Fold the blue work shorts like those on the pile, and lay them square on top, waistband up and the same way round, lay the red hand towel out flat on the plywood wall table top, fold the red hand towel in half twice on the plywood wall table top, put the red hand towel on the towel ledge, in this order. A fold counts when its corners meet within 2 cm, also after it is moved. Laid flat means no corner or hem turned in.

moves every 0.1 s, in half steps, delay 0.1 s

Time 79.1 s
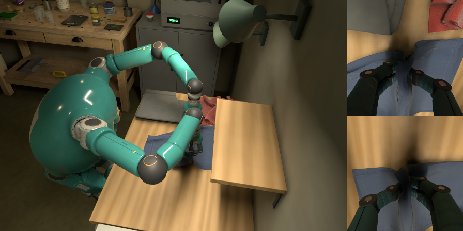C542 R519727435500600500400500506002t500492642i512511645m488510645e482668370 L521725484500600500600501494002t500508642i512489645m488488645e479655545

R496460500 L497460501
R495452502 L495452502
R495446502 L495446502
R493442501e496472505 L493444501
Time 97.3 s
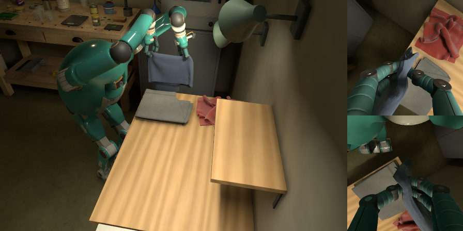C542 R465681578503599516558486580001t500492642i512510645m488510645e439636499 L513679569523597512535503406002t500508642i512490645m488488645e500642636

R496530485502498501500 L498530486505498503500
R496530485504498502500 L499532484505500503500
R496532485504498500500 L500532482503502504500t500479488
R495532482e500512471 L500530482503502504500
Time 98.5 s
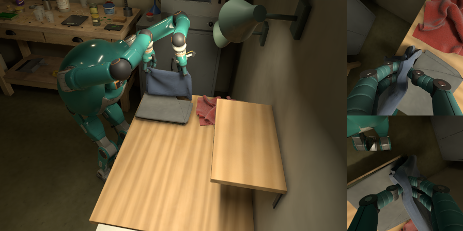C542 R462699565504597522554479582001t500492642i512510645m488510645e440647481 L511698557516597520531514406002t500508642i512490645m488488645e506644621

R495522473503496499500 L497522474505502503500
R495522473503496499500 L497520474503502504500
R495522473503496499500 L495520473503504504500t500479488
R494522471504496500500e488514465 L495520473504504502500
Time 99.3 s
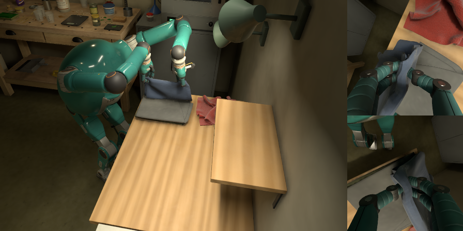C542 R461707554504596527550475583001t500492642i512510645m488510645e437654468 L509706546514596525527521406002t500507642i512490645m488488645e508645608

R497506488500498500500 L499506488
L499504493
hold
hold
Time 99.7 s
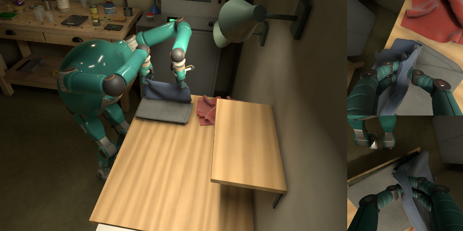C542 R460709552504596527549475583001t500492642i512510645m488510645e435656465 L508708544514596525526521406002t500507642i512490645m488488645e508646604

hold
R498500499
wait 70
R498504495503500499500 L500502496501500503500
R498508490 L499508488503500504500
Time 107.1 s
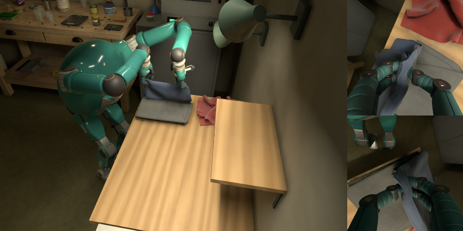C542 R460709552504596527549474583001t500492642i512510645m488510645e435656465 L508708544514596525526521406002t500507642i512490645m488488645e508646604

R497512483504498497500 L497512483504502502500
R495516478505496498500 L499516479504504502500
R494518475505496498500 L498518477505504503500
R495520473505498498500 L495520473505504503500
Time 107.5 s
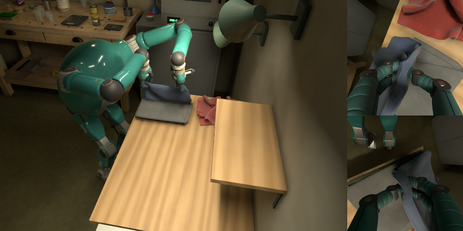C542 R459713548505595531546470583001t500492642i512510645m488510645e432660459 L508711540512595529523525406002t500507642i512490645m488488645e509647598

R493522472505496498500 L496520471505504503500
R494520471505496498500 L496520471505504503500
R494520471506496496500 L496522471505504503500
R494522471508496497500 L495522473505504503500
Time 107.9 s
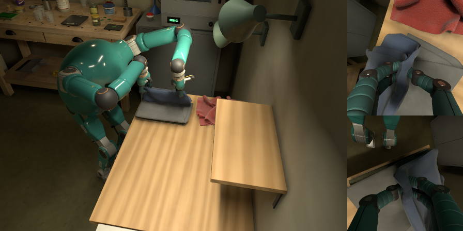C542 R458717541506593535543466583001t500492642i512510645m488510645e427666451 L507716533511594532520530407002t500507642i512490645m488488645e508650589

R492522470507496499500 L495520473505504503500
R494520471505496498500 L496520471505504503500
R493520472505496498500e469512472 L496520471507504503500
R494520471505496498500e468512474 L496520471507504503500
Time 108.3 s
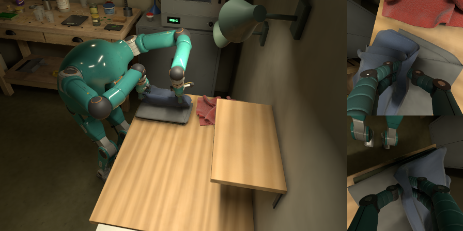C542 R457721536507592540540461583001t500492642i512510645m488510645e422670446 L506720528510593536517534407002t500507642i512490645m488488645e508653582

R494520471504496497500e470520475 L496520471505504503500
R494520471504496495500e469524476 L498522472505504503500
R494520471506496496500e464520474 L498520472505504503500
R494520471505496498500 L496520471505506503500
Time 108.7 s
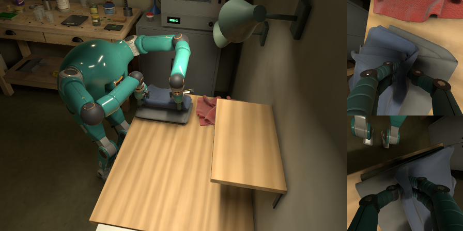C542 R456726530508590543537457582001t500492642i512510645m488510645e415674440 L505724522509591540513539409002t500507642i512490645m488488645e506657574

R492520470505496498500 L496520471505506503500
R492520470505496498500 L496520471507504503500
R493518472504498497500 L495518473505504503500
R496514476504498497500 L495516478504504502500
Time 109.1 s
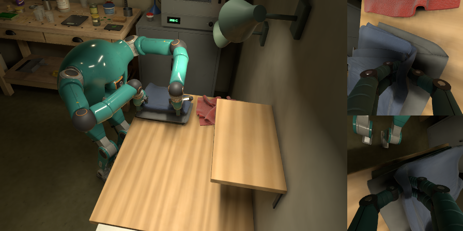C542 R455730523508588547534453582001t500492642i512510645m488510645e408678435 L504729516508589544509544411002t500507642i512490645m488488645e503661565

R496510480 L499512484504502502500
R498510486502498501500 L500510487503502504500
R498508490500498500500 L500506491
hold
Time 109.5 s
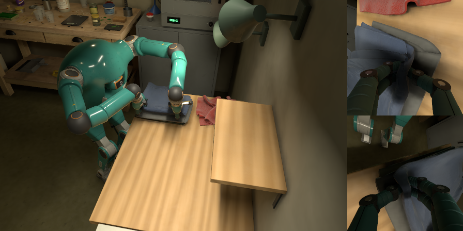C542 R455732520509586550531450581002t500492642i512510645m488511645e402681433 L503730513508588547506547412002t500508642i512490645m488487645e500665559

L500504496498500499500
hold
hold
R500502496500500500500 L502500496500502500500
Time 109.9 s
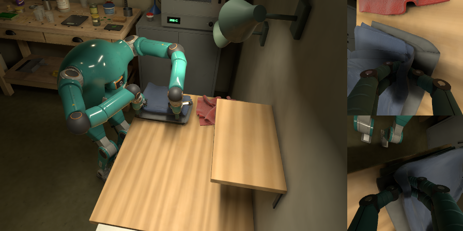C542 R455732520509586550531450581002t500492642i512510645m488511645e402681433 L503731513508588547506546412002t500508642i512490645m488487645e500664559

R498500495500498500500 L501498494501502503500
R499498493503496499500 L501496489501504503500
R498496490504496497500 L501494489504506502500
R497496488504494497500 L501494489504506502500e486492482
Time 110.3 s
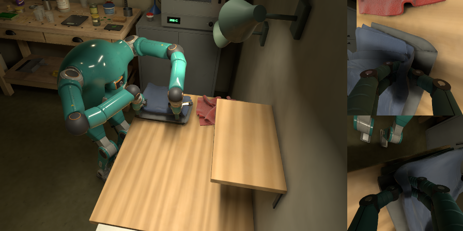C542 R455731519509585551528448581001t500492642i512510645m488511645e401681432 L503730511508587548503548412002t500508642i512490645m488488645e499665558

R497498488504494497500 L500496487503506504500e483492481
R497498488504496497500 L501498485505506503500e480498477
R497500488504496497500 L501500485506504501500e477502474
R495502482506496496500t500522487 L499500484506504501500
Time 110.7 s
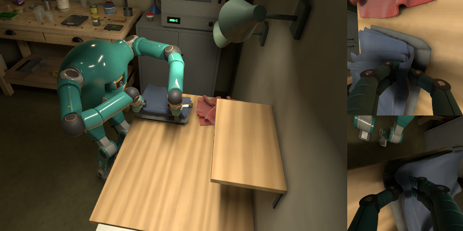C542 R454731516509583554523445580001t500492642i512510645m488510645e396682431 L503729508509585552498552415002t500508642i512490645m488488645e494664552

R494500480506496496500 L499500484506506501500
R496502480 L499504484506504501500
R496502485503498499500 L500504487504502500500e478506481
R497502492
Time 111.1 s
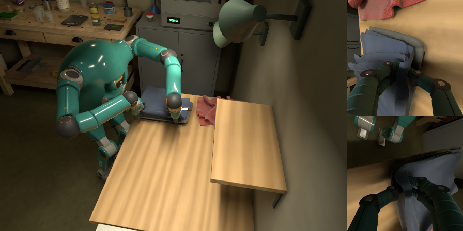C542 R453731512510581558520442579001t500492642i512510645m488510645e391683429 L502730505509583555495556417002t500508642i512489645m488488645e489667546

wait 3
Rt500520489i500483492m500483492 Lt500481489i500517492m500518491
R498500499t500508496i500492497m500492497 L503498499t500492496i500508497m500509496
Rt500495502i500503501m500503501 Lt500506502i500497501m500499500
Rt500490503i500507502m500507502 Lt500510503i500494501m500495501
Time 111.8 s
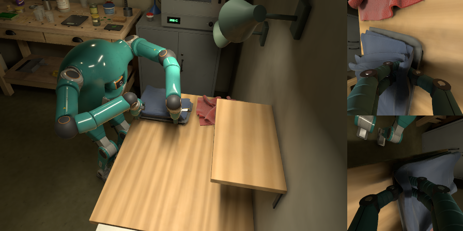C542 R453731512510581558520441578002t500492643i512511645m488511645e391683429 L502729505510583555495556417002t500508642i512489645m488488645e488666546

Rt500490502i500507501m500507501 Lt500511503i500493501m500494501
Rt500492502i500506501m500506501 Lt500508502i500494501m500495501
Rt500497501i500502500m500502500 L500500500t500503501i500498501m500498501
Rt500501500 Lt500499500
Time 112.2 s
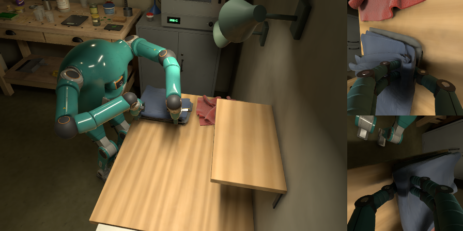C542 R453731512510581558521441578019t500481646i512518647m488517647e391683429 L502729505510583555495556417019t500519646i512483646m488483646e488666546

R501500498t500498500i500502500m500502500 Lt500502500i500497500m500497500
hold
Rt500498500 Lm500498500
Li500499500
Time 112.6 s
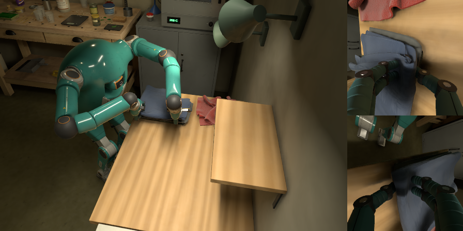C542 R453731512510581558520441578024t500478646i512520647m488520647e391683429 L502729505510583555495556417025t500522646i512480647m488480647e488666546

Rt500497500i500504500m500504500 Lt500503500i500497500m500497500
R501498498 L499500497
Lm500497500
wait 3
Rt500497500i500503500m500503500 Lt500503500i500496500m500497500
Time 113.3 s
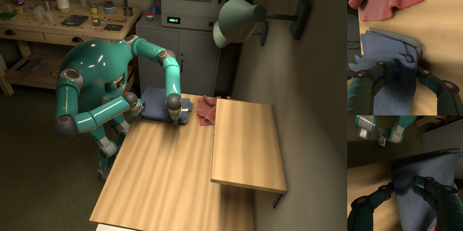C542 R453731511510581558520442578032t500475646i512524647m488524647e391683429 L502729504510583555495556417032t500525646i512476647m488476647e488667545

hold
Li500497500m500497500
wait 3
Rt500496500i500504500m500504500 Lt500504500i500497500m500497500
R499500497 L501500498
Li500497500
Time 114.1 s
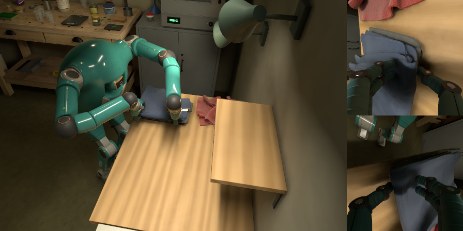C542 R453731511510581558520441578040t500471646i512528647m488528647e391683429 L502729504510583555495556417040t500529646i512472647m488472647e488667545

hold
hold
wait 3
R498494495 L497494492497500501500
R498488486497500501500 L493488481493500501500
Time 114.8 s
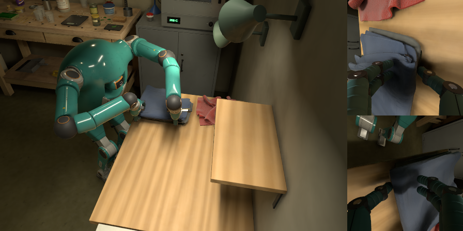C542 R453731511510581558520441578044t500469646i512530647m488530647e390683429 L502729504510583555495555417044t500531646i512470647m488470647e488667545

R497482479 L490480473490500502500
R496476471496500500500 L490476471488500503500
R495474469493500501500 L490474471483500503500
R497474470492500503500 L490476475483500503500
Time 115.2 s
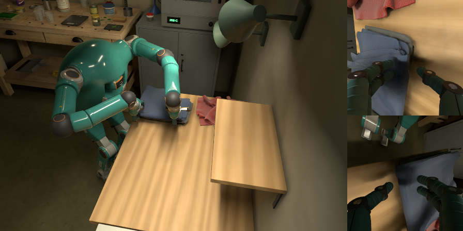C542 R452726506510583555521444580044t500469646i512530647m488530647e388680428 L500725498508588548494548413044t500531646i512470647m488470647e486665544

R498474471490500502500 L492476480483500503500
R498474471486500502500 L492474480483500503500
R500474471486500502500 L492474483483500503500
R500474471486500502500 L492476485481500502500
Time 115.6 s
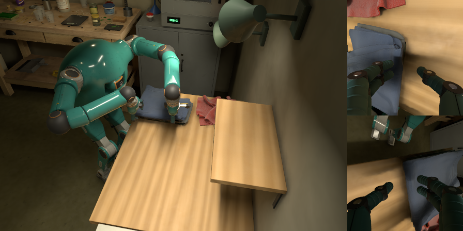C542 R452721499508587548522452585044t500469646i512530647m488530647e386675428 L498720493506593536493536407044t500531646i512470647m488470647e487660546

R502472472485500504500 L493476488481500502500
R502472472485500504500 L493474488483500503500
R502474472486500502500 L494476490483500503500
R505474471486500502500 L494476495483500503500
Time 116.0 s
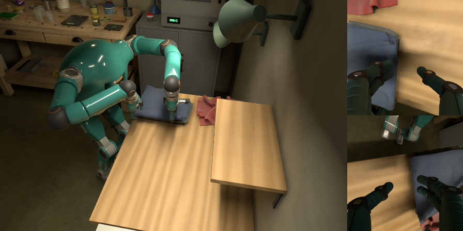C542 R452715492506592538522462590044t500469646i512530647m488530647e387671429 L496714490504597523492523403044t500531646i512470647m488470647e490655551

R504478478488500503500e505476504 L495480497488500503500
R502486486492500503500 L496486498490500502500
R502492492 L498492499495500502500
hold
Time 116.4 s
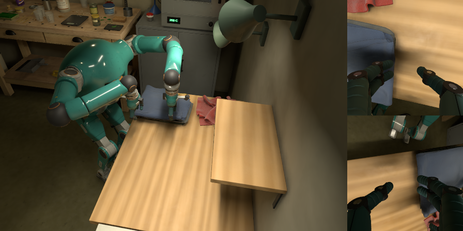C542 R453711488505595531523469592044t500469646i512530647m488530647e388666430 L495711489503599514492514401044t500531646i512470647m488470647e493652556

hold
hold
L504500511498500499500
L509498524496502498500
L514494535495502497500
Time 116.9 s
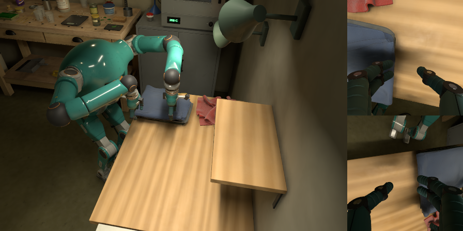C542 R453711488505595531523469592044t500469646i512530647m488530647e388666430 L495711490503599513492514401044t500531646i512470647m488470647e494652558

L517492543494504499500
L520492551494506499500e529480565
L522494557493506497500
R500500500498500499500 L521494559493504497500
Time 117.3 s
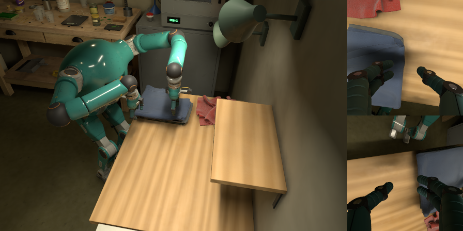C542 R453711488505595531523469592044t500469646i512530647m488530647e388666430 L500709501505600508488508401044t500531646i512470647m488470647e502647574

L520496560492504498500
L521496559492506498500
L521498559493506497500
L521500559493504497500
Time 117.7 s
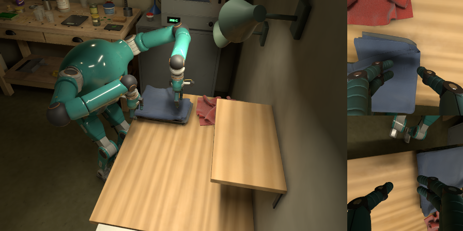C542 R453711488505595530523469592044t500469646i512530647m488530647e388666430 L504708514507600501485502401044t500531646i512470647m488470647e507646591

L521500559493502497500
L521502559495500497500
L518504560496500500500e502502570
L518508560494500499500e499502572
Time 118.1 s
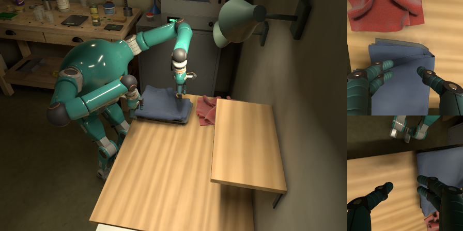C542 R453711488505595530523469592044t500469646i512530647m488530647e388666430 L509708525510599496483498401044t500531646i512470647m488470647e509646603

L519508558495500497500
L521510559495500497500
L518512560496500498500
L516512554496500498500
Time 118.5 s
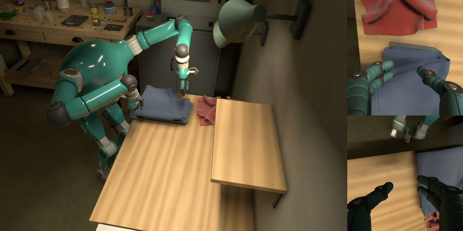C542 R453711488505595530523469592044t500469646i512530647m488530647e388666430 L513710538511599491483493402044t500531646i512470647m488470647e508648619

L514510546496500498500
L512508536496500498500
L509508528
L504506515
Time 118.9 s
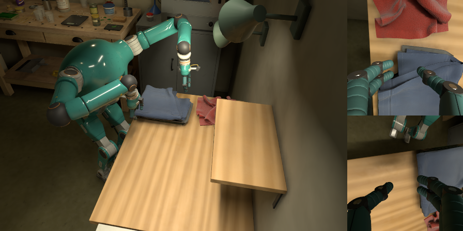C542 R453711488505595530523469592044t500469646i512530647m488530647e388666430 L516712548512599488483490402044t500531646i512470647m488470647e506651631

L502502505500500500500
hold
hold
L497500501499496502500t500503500i500497500m500496500
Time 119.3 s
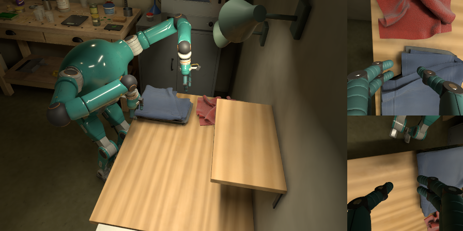C542 R453711488505595530523469592044t500469646i512530647m488530647e388666430 L517713551512598488483490402044t500531646i512470647m488470647e505652633

L495500502499492502500t500506500i500494500m500494500
L493500506501488503500
L490500506503486504500
L488500507503482504500
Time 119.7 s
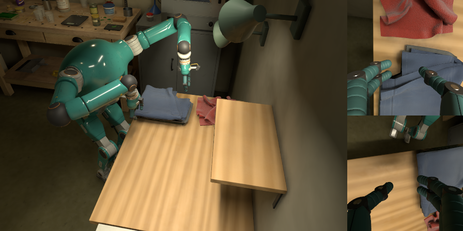C542 R453711488505595530523469592044t500469646i512530647m488530647e388666430 L516713551512599488488490401053t500536646i512466647m488466647e505652633

L487502509502480505500
L486502511502478505500e496492505
L485502513502474505500
L483502512502474505500
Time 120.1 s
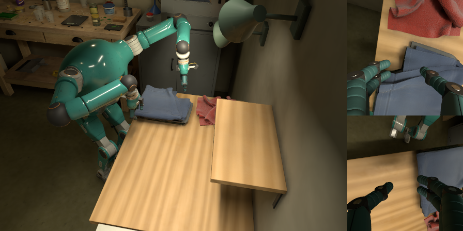C542 R453711488505595530523469592044t500469646i512530647m488530647e388666430 L513714553510599492504491400055t500537646i512464647m488465647e505651634

L483504512504474506500
L484502510504474506500
L484502510502474505500
L486504511502474505500
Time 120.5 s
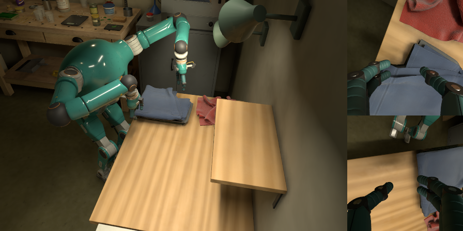C542 R453711488505595530523469592044t500469646i512530647m488530647e388666430 L509714556507600495524494403055t500537646i512464647m488465647e504650634

L486504511503474508500
L487504509503474508500
L487504509504476506500
L487504509502476505500
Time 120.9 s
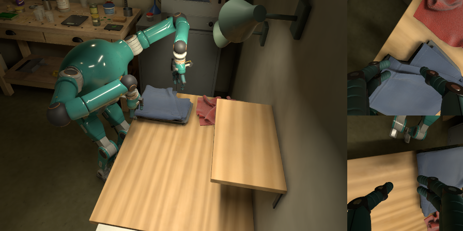C542 R453711488505595530523469592044t500469646i512530647m488530647e388666430 L506715559503600498545497411055t500537646i512464647m488465647e504651635

L487504509502474505500
L485504508503474504500
L485504508501474503500e495494506
L488504507500474500500
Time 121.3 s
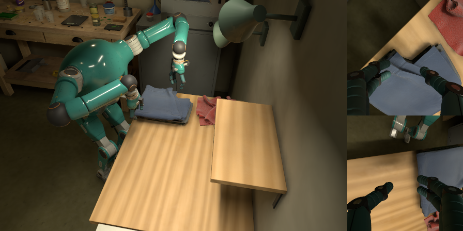C542 R453711488505595530523469592044t500469646i512530647m488530647e388666430 L503716561500600500560500420055t500537646i512464647m488465647e504651636

L488504507500474500500
L487506509500474500500
L487506509500472500500
L488506507499474502500
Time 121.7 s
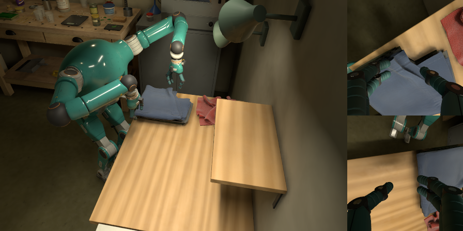C542 R453711488505595530523469592044t500469646i512530647m488530647e388666430 L499717563501600500577500436055t500537646i512464647m488465647e503650638

L488506507501474503500
L488506507502474501500
L488506506500474500500
L490508506500474500500
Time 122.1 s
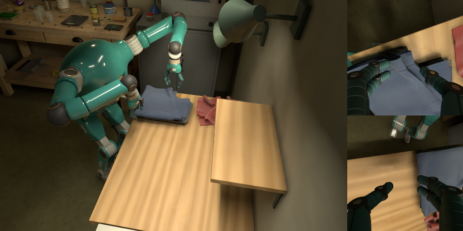C542 R453711488505595530523469592044t500469646i512530647m488530647e388666430 L497718564500600500587500451055t500537646i512464647m488465647e502651639

L489508508500474500500
L488506506500476500500
L491506505500478500500
L494506504500480500500e497496501
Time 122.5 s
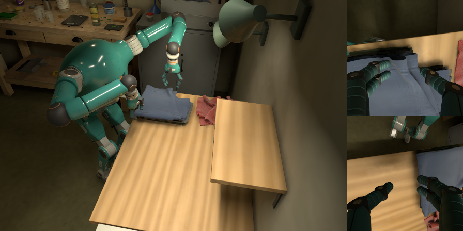C542 R453711488505595530523469592044t500469646i512530647m488530647e388666430 L495720566500600500595500469055t500537646i512464647m488465647e502651640

L494504504501484503500
L494502504499488502500
L495504502500490500500
hold
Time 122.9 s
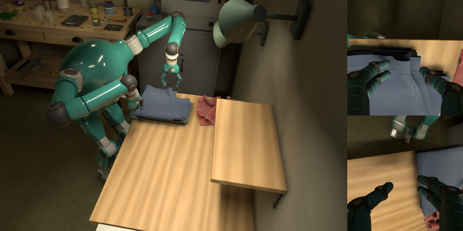C542 R453711488505595530523469592044t500469646i512530647m488530647e388666430 L493721567500600500598500482055t500537646i512464647m488465647e502651641

hold
hold
L500506500
L496512498
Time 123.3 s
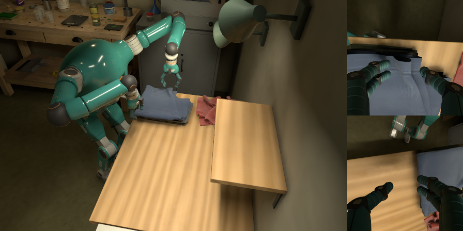C542 R453711488505595530523469592044t500469646i512530647m488530647e388666430 L493722566500600500599500483055t500537646i512464647m488465647e502651640

L495516497
L495516497
L495518497
L495518497
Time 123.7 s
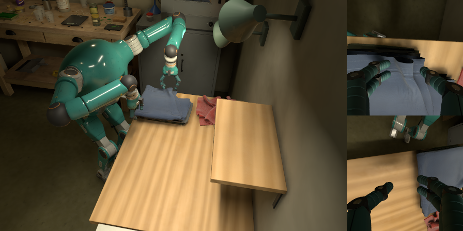C542 R453711488505595530523469592044t500469646i512530647m488530647e388666430 L492725566500600500599500483055t500537646i512464647m488465647e503652639

L496516500
L496512498
L498508499
hold
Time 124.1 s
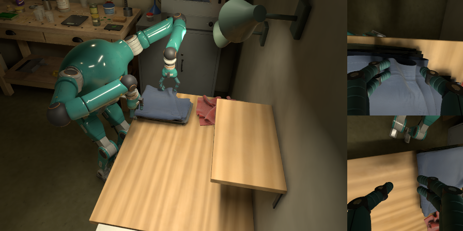C542 R453711488505595530523469592044t500469646i512530647m488530647e388666430 L491728566500600500599500483055t500537646i512464647m488465647e504652638

L500500500
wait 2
Lt500497499i500502499m500502499
Lt500493498i500505499m500505499
Lt500498500i500501500m500502500
Lt500491498i500507499m500507499
Lt500500501i500501501m500501501
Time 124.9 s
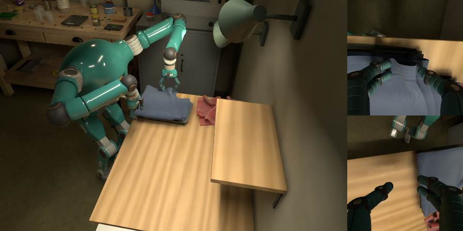C542 R453711488505595530523469592044t500469646i512530647m488530647e388666430 L491728566500600500599500483048t500532645i512467646m488468646e504653638

Lt500494500i500504500m500504500
Lt500501501m500501501
Lt500497500i500503500m500503500
Lt500499500i500503500
Lt500496499m500503499
Lt500489497i500508498m500509498
